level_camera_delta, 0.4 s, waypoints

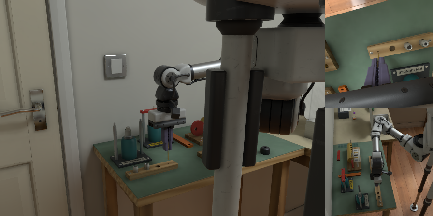R 11 347 847, 0 100 0, -88 0 -48, 3. Base. Camera 420, 0 25 97, 100 1 0

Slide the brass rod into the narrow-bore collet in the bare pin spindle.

R465447519500500500498 B500500500
